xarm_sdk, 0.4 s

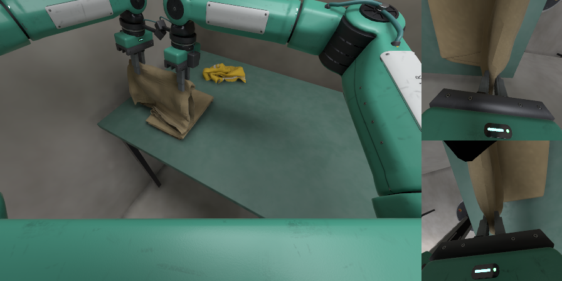R 585 89 1001, -11 12 -99, 86 -49 -15, 12. L 680 254 999, -7 18 -98, -86 49 15, 12. Base. Head 0 55. Camera 125 1 1349, 57 0 -82, 0 -100 0
right.set_servo_cartesian([584.9, 88.6, 1000.6, -171.3, -2.7, 59.6])
right.set_gripper_position(92)
left.set_servo_cartesian([679.9, 253.8, 999.0, 171.3, 7.1, -120.6])
left.set_gripper_position(94)
base.move(0.0, 0.0, 0.0)
head.move(-0.1, 55.0)

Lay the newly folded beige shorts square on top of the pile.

right.set_servo_cartesian([611.9, 72.0, 971.2, -171.3, -2.8, 59.7])
right.set_gripper_position(50)
left.set_servo_cartesian([706.9, 237.6, 968.5, 171.4, 7.3, -120.5])
left.set_gripper_position(57)
base.move(-0.1, 0.0, 0.0)
